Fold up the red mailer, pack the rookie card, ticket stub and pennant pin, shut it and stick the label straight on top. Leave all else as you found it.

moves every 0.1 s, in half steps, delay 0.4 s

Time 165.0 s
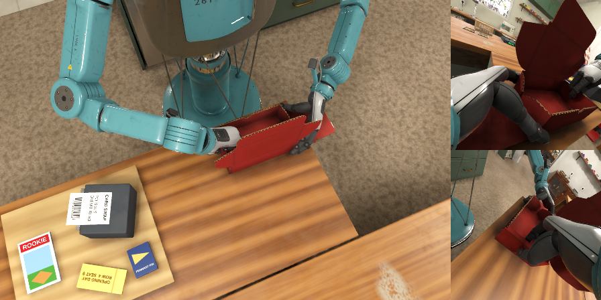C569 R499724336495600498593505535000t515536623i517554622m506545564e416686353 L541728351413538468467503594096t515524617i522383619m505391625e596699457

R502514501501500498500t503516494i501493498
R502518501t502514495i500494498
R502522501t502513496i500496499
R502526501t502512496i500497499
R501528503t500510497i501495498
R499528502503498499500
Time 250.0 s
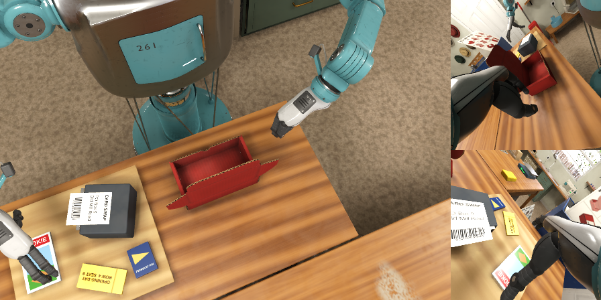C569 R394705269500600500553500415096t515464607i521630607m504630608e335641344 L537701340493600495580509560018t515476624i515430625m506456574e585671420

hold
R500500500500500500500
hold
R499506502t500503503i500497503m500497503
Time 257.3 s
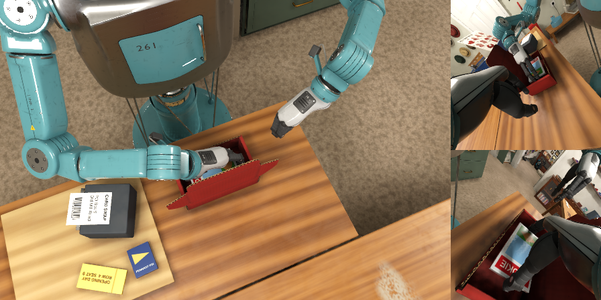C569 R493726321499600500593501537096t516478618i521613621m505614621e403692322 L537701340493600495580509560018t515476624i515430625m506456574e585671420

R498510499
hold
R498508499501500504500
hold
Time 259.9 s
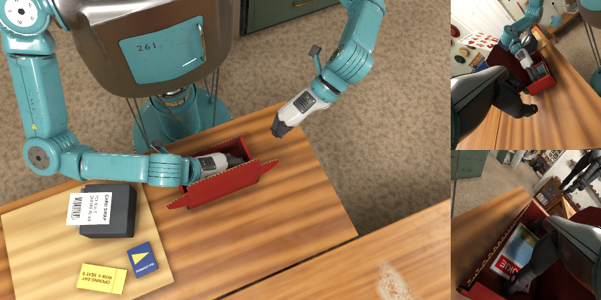C569 R493731321502600500593498537096t516470613i521623614m505621616e402694323 L537701340493600495580509560018t515476624i515430625m506456574e585671420

hold
R500492500499500502500
R502460501498500506500t501500500
R503424503
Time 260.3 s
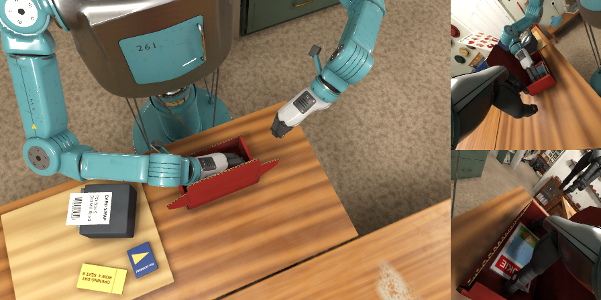C569 R493731321502600500593498537096t515473614i521621614m504622616e402694323 L537701340493600495580509560018t515476624i515430625m506456574e585671420

R499404502499504502500
R487402495502508501500
R461414484502510501500
R434432477500514500500
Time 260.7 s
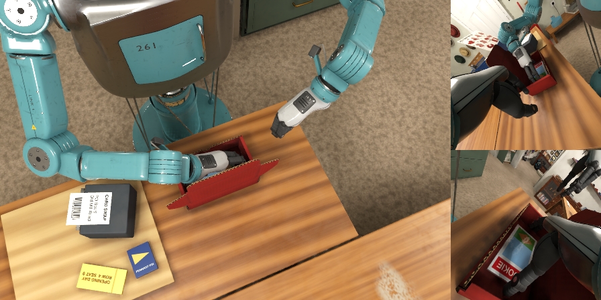C569 R493723321500600499593500537096t515473614i521621614m504622616e404691321 L537701340493600495580509560018t515476624i515430625m506456574e585671420

R412456473500514500500
R399478473502514501500
R394492471502514501500
R393498467500514500500
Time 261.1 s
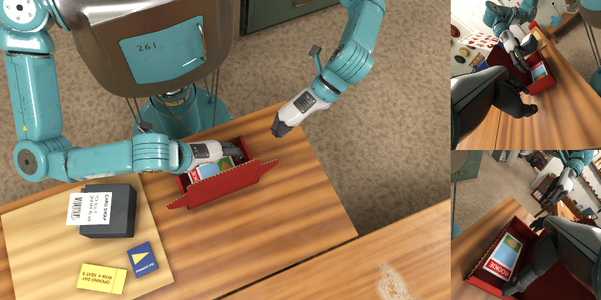C569 R483703318500600499596500529096t515473614i521621614m504622616e399685316 L537701340493600495580509560018t515476624i515430625m506456574e585671420

R392502462500514500500
R394504457501514503500
R397506449501516503500
R403506438500516500500
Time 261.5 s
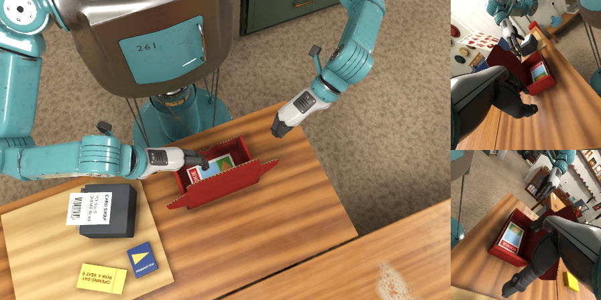C569 R461701311501600499598500519096t515473614i521621614m504622616e377682319 L537701340493600495580509560018t515476624i515430625m506456574e585671420

R413508427500514500500
R427508419499514502500
R443508410499516502500
R455508404499516502500
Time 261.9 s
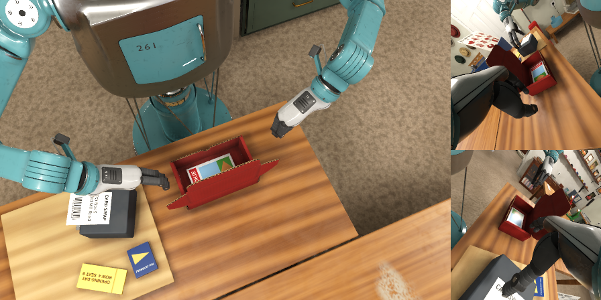C569 R443702301500600500600500509096t515473614i521621614m504622616e359675327 L537701340493600495580509560018t515476624i515430625m506456574e585671420

R469506402500516500500
R478506405499514502500
R487504411499514502500
R491504416499514502500
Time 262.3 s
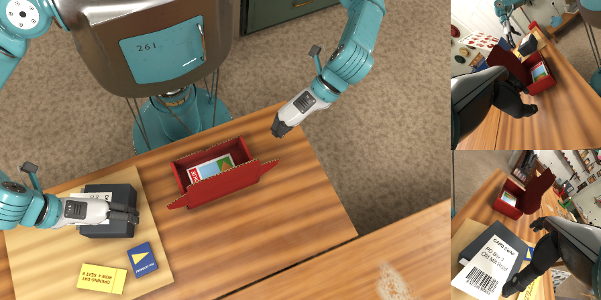C569 R429704279500600500600500497096t515473614i521621614m504622616e356672327 L537701340493600495580509560018t515476624i515430625m506456574e585671420

R494504426497514501500
R498504440497512501500
R501502466
R500500487
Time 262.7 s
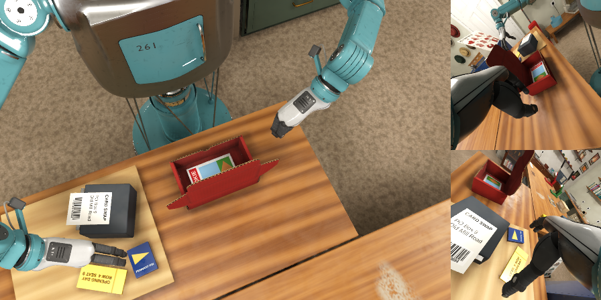C569 R427705263500600501599500487096t515473614i521621614m504622616e365672320 L537701340493600495580509560018t515476624i515430625m506456574e585671420

hold
hold
R502504501m500499500
R501530498500498500500t500504503i500496503m500495503
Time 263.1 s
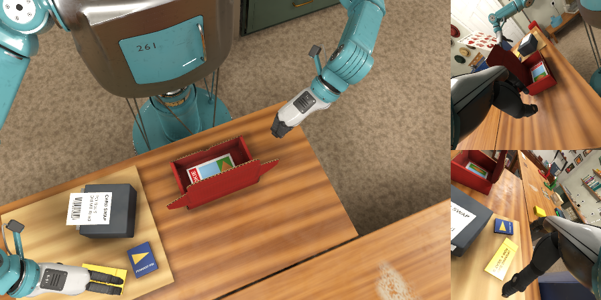C569 R426705255500600500598500482096t515473614i521621614m504622616e370672317 L537701340493600495580509560018t515476624i515430625m506456574e585671420

R501560496500496500500
R502576494500496500500t500503502i500499500m500499500
R501576496500496500500t500505502i500498501m500499500
R499568497t500501500m500499500
R501558498
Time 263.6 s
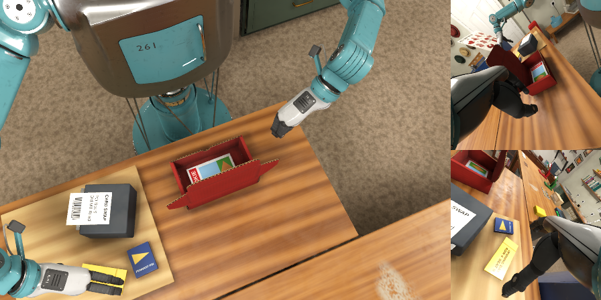C569 R427709254500600500599500483096t515474615i521619616m504619618e371674317 L537701340493600495580509560018t515476624i515430625m506456574e585671420

R500542500t500504501i500495502m500497501
R500526500t500499500i500501500m500501500
Rt500503501i500499500m501500500
R500502500t500497500i500502500
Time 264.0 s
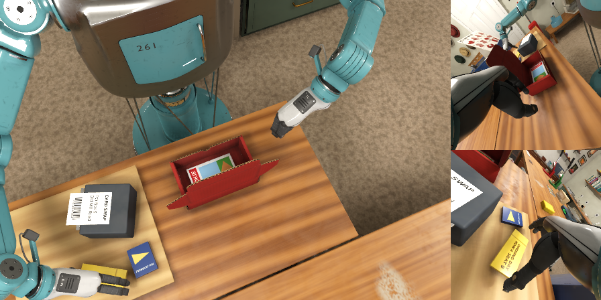C569 R427724254500600500599500485096t515478617i521617617m504617618e374678318 L537701340493600495580509560018t515476624i515430625m506456574e585671420

R500500500
hold
Rm499501501
Rt500506503i500494504m499496504
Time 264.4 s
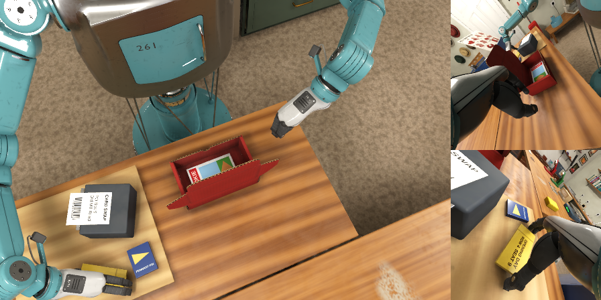C569 R427729254500600500599500485096t515480618i521615618m504617619e375680319 L537701340493600495580509560018t515476624i515430625m506456574e585671420

Rt500512505i500488506m500490506
Rt500511505i500488506m500487505
Rt500505502i500493503m500493503
Rt500498499i500501500m500493503
hold
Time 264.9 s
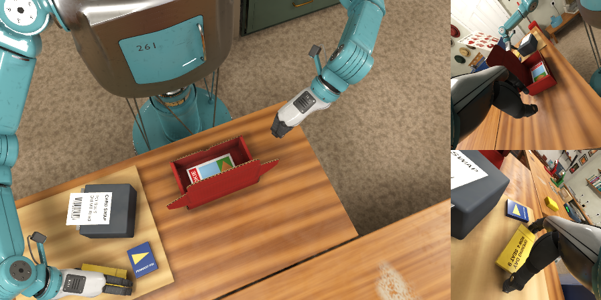C569 R427729254500600500599500485096t515480619i521614620m504616620e375680319 L537701340493600495580509560018t515476624i515430625m506456574e585671420

Rm500494502
Ri500499500m500493501
Rt500505501i500494502m500496500
Rt501510503i499491503m500494501
